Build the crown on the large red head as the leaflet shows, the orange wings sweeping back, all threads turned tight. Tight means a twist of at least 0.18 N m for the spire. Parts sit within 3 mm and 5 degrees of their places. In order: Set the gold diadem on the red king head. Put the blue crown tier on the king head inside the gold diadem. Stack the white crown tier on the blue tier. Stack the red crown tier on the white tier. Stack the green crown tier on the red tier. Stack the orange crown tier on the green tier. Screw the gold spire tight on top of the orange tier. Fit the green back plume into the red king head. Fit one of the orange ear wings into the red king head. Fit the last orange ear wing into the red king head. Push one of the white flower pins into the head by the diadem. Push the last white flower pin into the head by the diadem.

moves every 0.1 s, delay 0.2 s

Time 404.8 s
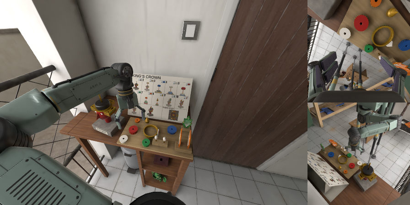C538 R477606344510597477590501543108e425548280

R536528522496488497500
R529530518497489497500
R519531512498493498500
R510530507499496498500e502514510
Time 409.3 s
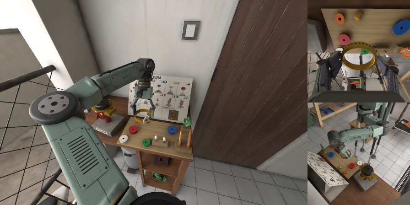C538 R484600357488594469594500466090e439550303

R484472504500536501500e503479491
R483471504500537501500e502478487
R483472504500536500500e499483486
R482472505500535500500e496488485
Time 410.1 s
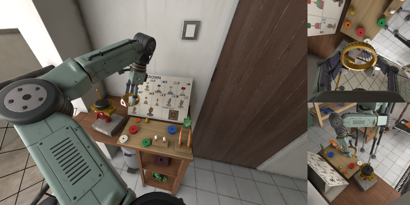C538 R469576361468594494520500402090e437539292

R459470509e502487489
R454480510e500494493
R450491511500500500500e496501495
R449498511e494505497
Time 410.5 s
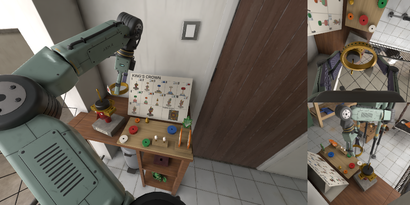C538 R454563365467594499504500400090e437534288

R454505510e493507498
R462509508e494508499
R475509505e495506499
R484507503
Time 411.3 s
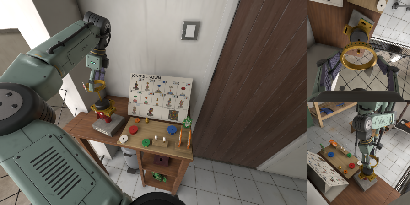C538 R428565370467594499504500400090e434538287

R500507501500495500500
R500514501500489501500
R500519501499486501500
R500520501499484501500
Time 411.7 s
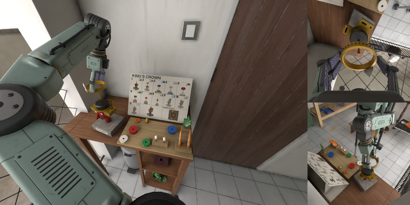C538 R428568370467594497512501401090e434539288

R500520500500483500500
R500521500500484500500e501507507
R500521501500486500500e501506506
R500522501500487501500
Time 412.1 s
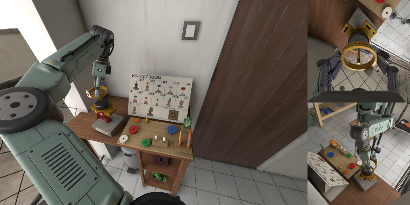C538 R428576370468594488534500406090e434543291

R500523500500492501500
R500524500
R500520500
R500515500
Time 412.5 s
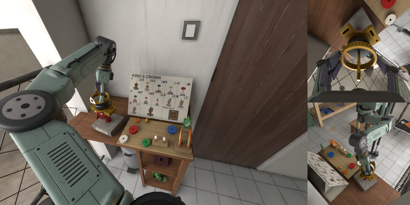C538 R428586370468593484546500411090e433547293

R500514500
R500516500
R500515500e497504499
R500511500500500500512
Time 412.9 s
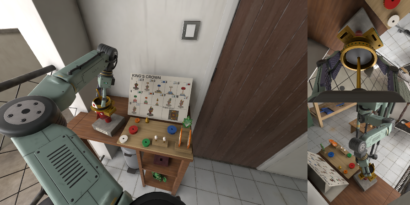C538 R428593371468594484546500411090e431550293

R500506500
hold
hold
hold
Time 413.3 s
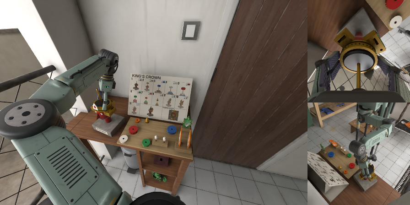C538 R428596370468594484546500411100e430551292

hold
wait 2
R500493500
R500486500
R502477500
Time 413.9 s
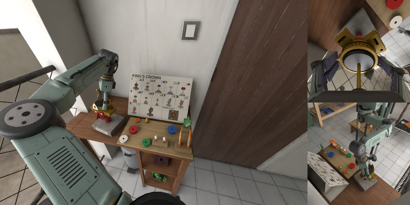C538 R428596370468594484546500411103e431551292

R504473499
R511475498501500499500
R519483497501500498500e505489499
R531492496501500497500e504492500
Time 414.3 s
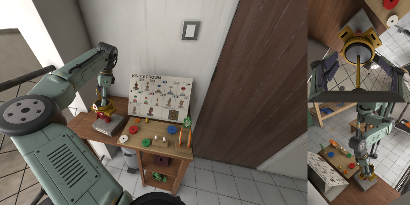C538 R429586370469594484546500411103e433547293

R542500496502501496497e502496500
R549507495502501495500
R551511494502500494488
R553515493502500494500e500507505
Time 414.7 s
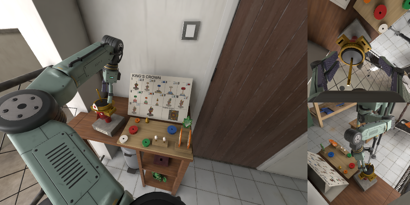C538 R444584369473595487545501411101e433545293

R554517493502501495483e501506506
R553517494502501495500e503506509
R553518494502500495486e504508511
R553520494502500494500e505509512
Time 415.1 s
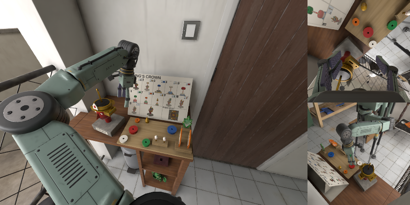C538 R465590366479597491544501410083e434547295

R552520494502501494500e507509514
R551519494502501495500e508509515
R552520494502500495500e510509517
R551521494502500495500e511510517
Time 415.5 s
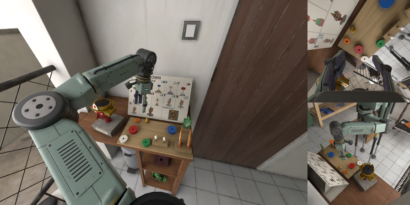C538 R487597363486599494543500410072e437551301

R551523493502500494500e512512518
R550524493502501494500e513512518
R547525494502501495500e513511517
R543529494503501495500
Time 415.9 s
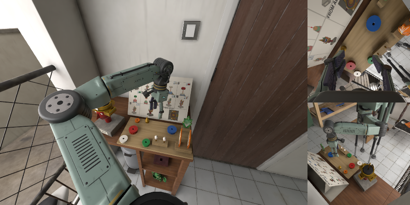C538 R509607360493600497543500410072e442555309

R537532494502500495500
R525532495501500496500
R514530496e504513507
R505523497
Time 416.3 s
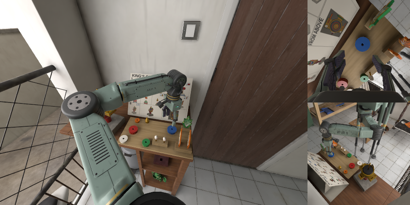C538 R526619358499600499542500409072e447562315

R502516498
R500507500
hold
hold
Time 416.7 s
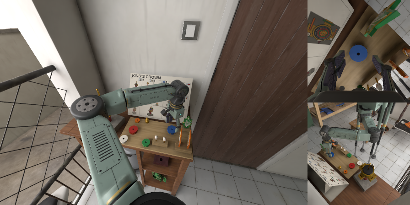C538 R528628357500600500542500409072e447565316

R500500500
R500501500
R500505500
R500510500501500500500
R500515500
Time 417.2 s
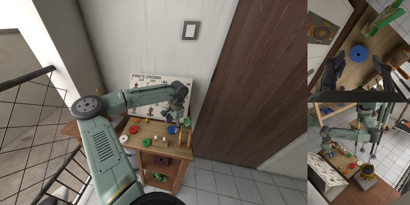C538 R528628357500600500542500409072e447565316

R499516500
R500514500
R500510500
R500505500
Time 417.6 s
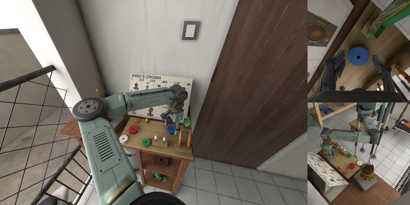C538 R528634357500600501542501409072e447569317

hold
hold
R500500500500500500473
hold
hold
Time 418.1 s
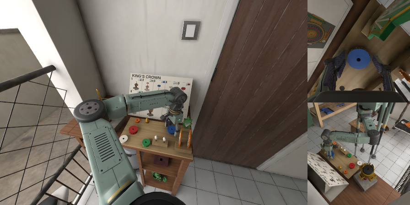C538 R528636357500600501542500409072e447569317

hold
hold
hold
hold
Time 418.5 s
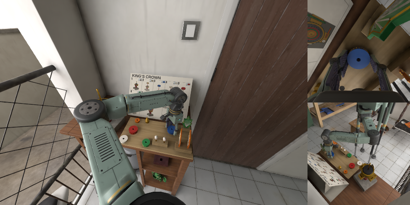C538 R528636357500600501542500409056e447569317

hold
hold
hold
R500493500
R499485500e501488498
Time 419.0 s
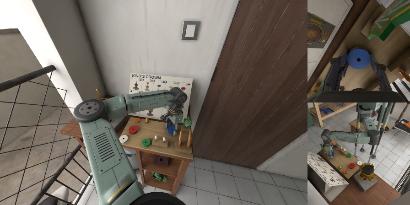C538 R528636357500600501542500409055e447569317

R496475501
R492466501
R484460502
R474456503e488481484
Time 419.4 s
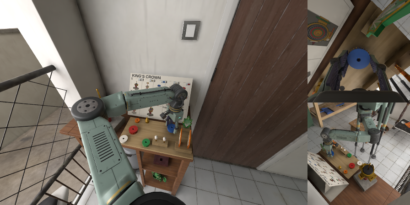C538 R527628357500600501542501409055e446564315

R467457504e485481480
R463459505e484482478
R461462505
R459463506
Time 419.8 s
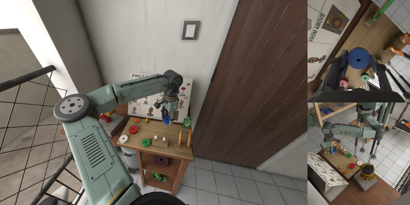C538 R516611358500600501542501409055e440557307

R459465505
R458465506e490488481
R459466506500499501500e492487482
R458465506e494488485
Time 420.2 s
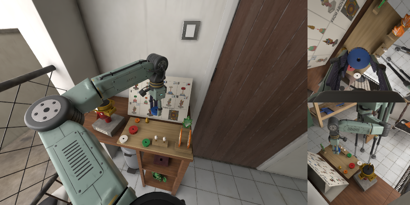C538 R499595361501600501542500409055e434553298

R457466506e495489486
R457468506e497489488
R457468507e498491490
R455468507e500489492
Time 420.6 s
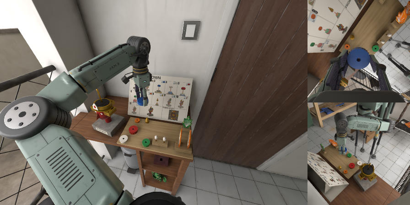C538 R481581363500600501543500410055e432548292

R455471507e501490494
R453474507e502491496
R450478507500499501500e503492497
R450484506e503491497
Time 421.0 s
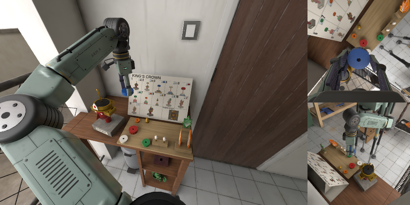C538 R462568366500600500543500410055e432544289

R450491505e502493497
R450498505e500496498
R457505504e498502499
R465509504e497504500
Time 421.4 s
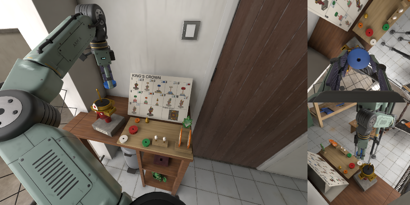C538 R441562368500600500544500410055e433542288

R477509503
R486506502500500500500
R493503500
R498501500
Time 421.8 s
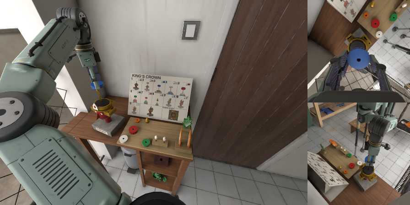C538 R428565370500600500544500410055e432544288

hold
hold
hold
R500504500
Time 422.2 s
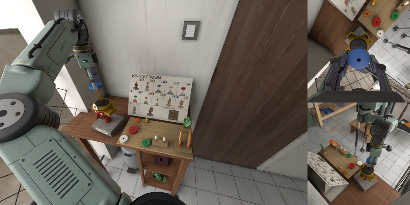C538 R427565370500600500544500410055e431544289

R500508501
R499510501
R499511500
R500516500
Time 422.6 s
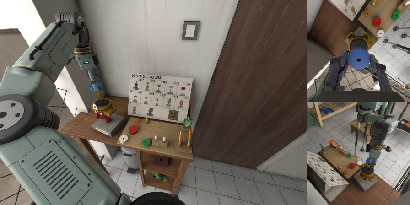C538 R427568370500600500544500410055e430545288

R500523500e492509494
R500530500
R500533500
R500530500
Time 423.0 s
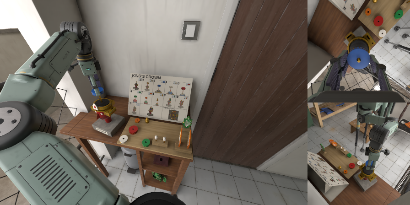C538 R427577370500600500544500410055e427549286

R500525500500500500500
R500519500
R500512500500500500512e497503497
R500506500
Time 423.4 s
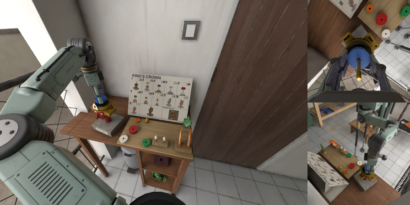C538 R427588370500600500544500410055e424556284

hold
hold
R500500500
hold
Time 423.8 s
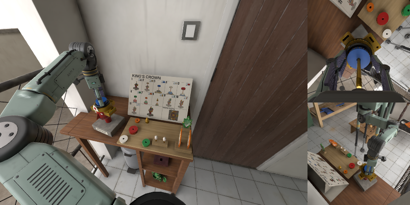C538 R427590370500600500544500410067e424556284

hold
R500494500
R501487500
R503479501
R506476503
R515479505
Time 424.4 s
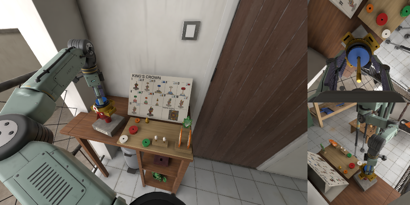C538 R427585370500600500544500410068e425554285

R523485505e509489508
R530494500e505492502
R534501493500500500497
R536510483
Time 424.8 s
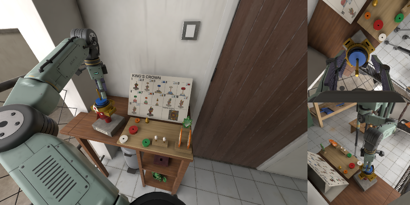C538 R436578371500600500544500410068e428549287

R536517475500501500495
R532525469e485509477
R527532466e484512475
R519537465e483517474
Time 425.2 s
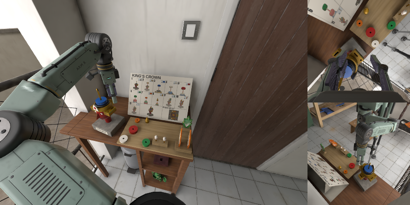C538 R451584362499600501543501410062e423552281

R514542467e484521475
R507545471e485524475
R502548474e487526477
R498548478e489527480
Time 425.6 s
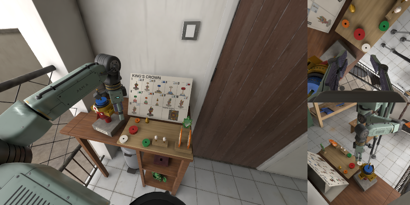C538 R457601349499600501543501410062e417560270

R497546483499501499500e491524482
R498541489
R498533494
R499523498
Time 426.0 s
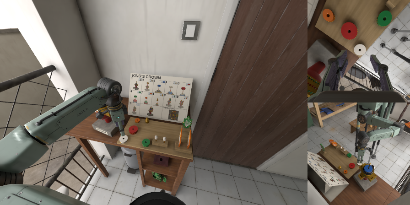C538 R456621341500600500542500409062e413570263

R500515499
R500507500
hold
hold
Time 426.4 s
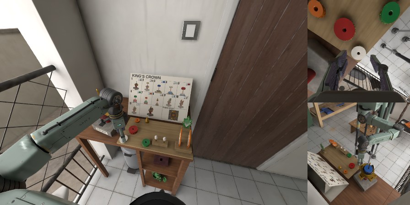C538 R456628341500600500542500409062e412574262

hold
R500505500
R500510500501500500500
R500515500
R501516500e500504500
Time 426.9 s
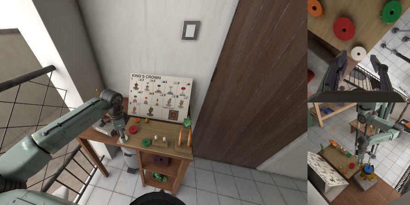C538 R456630341500600500542500409062e412576262

R501514500
R500509500
hold
hold
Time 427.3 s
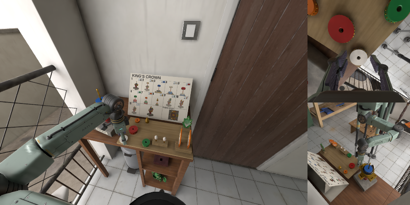C538 R456635341500600501542501409062e412578262

R500500500
R500500500500500500473
hold
hold
hold
